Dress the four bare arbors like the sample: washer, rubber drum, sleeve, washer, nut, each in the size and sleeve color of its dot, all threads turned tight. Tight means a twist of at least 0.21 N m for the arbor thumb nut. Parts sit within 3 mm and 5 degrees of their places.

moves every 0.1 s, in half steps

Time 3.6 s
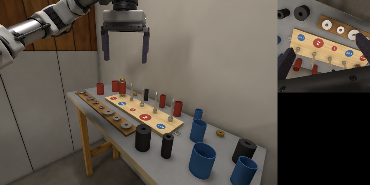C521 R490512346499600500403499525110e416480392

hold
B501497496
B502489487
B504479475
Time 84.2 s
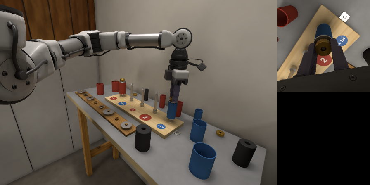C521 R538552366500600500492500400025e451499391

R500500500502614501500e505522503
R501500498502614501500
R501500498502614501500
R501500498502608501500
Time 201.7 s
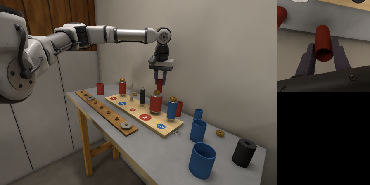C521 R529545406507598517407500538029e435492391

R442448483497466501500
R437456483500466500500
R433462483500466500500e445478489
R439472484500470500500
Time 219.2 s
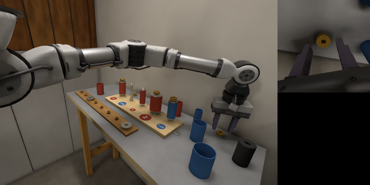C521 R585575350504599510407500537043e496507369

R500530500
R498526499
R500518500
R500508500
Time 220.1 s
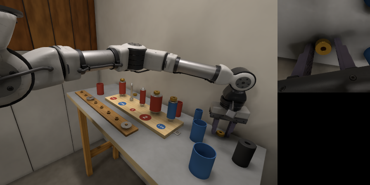C521 R585580350504599509407500537031e495510369

hold
hold
hold
R500500500500500500493
R500500500500500500504
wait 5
R500484500
R496464503500498500500
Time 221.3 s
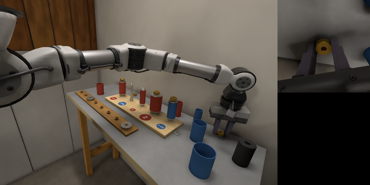C521 R585579350504599509407500537027e495509369

R481436511500490500500
R465416523500480500500
R448414535500472500500
R435424542499466502500
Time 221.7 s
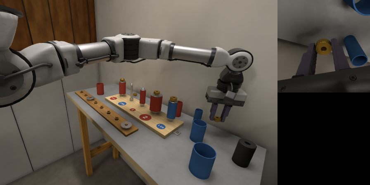C521 R578564354503599510403501525027e489500374

R430436548499462502500
R428446548499460502500
R426456547499460502500
R428460548500460500500
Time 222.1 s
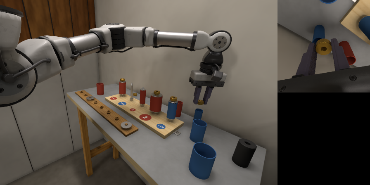C521 R563552364500599510400500496027e475492381

R427464549500462500500
R427468549500462500500
R428470548499462502500
R428472548499462502500
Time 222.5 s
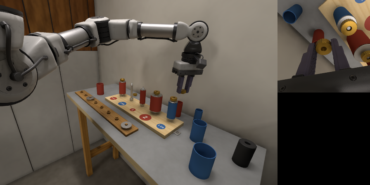C521 R547545374497599510405500468027e459487386

R428472548500460500500
R426472547500460500500
R426472547500462500500
R428472548499462502500
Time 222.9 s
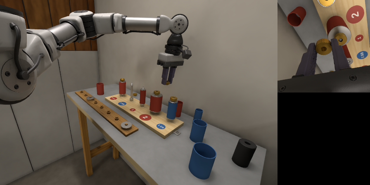C521 R531539384495600509418501442027e444482388

R427474549499462502500
R428476548500462500500
R429488546500462500500
R435506542500464500500
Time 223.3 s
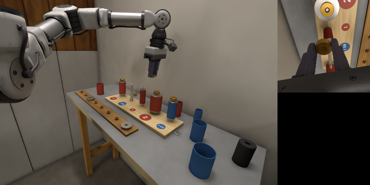C521 R516534395493600507438501422027e430479387

R450538534502472501500
R466562524502482501500
R483558512499490502500
R494538504
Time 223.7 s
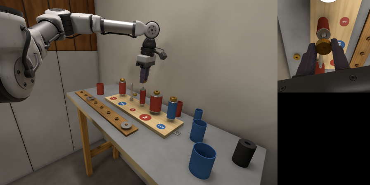C521 R508544400491599505451500413027e423483388

R500518500
R501506498
hold
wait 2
R500502500
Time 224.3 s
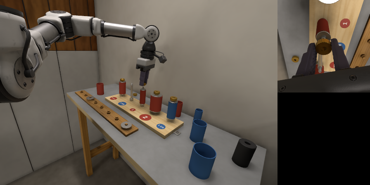C521 R508547400491599505451500413027e423484388

R500504500
R500506500
R500506500
R501508498
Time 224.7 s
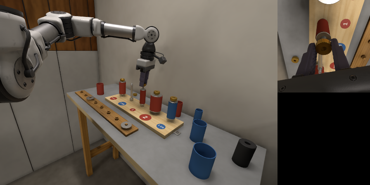C521 R508548400491599505451500413027e423485388

R501508498
R500506500
R499506502
R500506500
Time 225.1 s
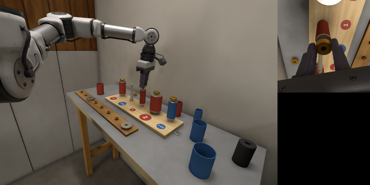C521 R508549400491599505451500413027e423485389

R500506500
R500504500
R500504500
hold
hold
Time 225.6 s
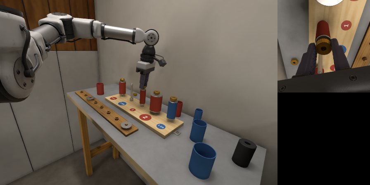C521 R508550400491599505451500413027e423486389

R500502500500500500510
R500502500500500500508
hold
hold
R500500500498500495500
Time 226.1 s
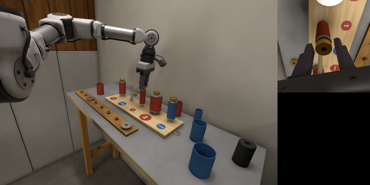C521 R508551400491599505451500413036e423486389

R500498500492500485500
R500498500491476482500
R500500500494434488500
R501500498499404497500
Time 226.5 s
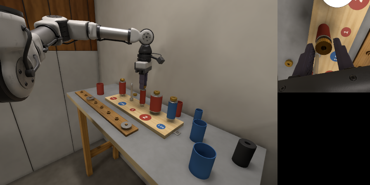C521 R508550400500600500471500404035e418488389

R500500500500396500500
R500500500500394500500e504504502
R499500502500392500500
R500502500500394500500e501496498
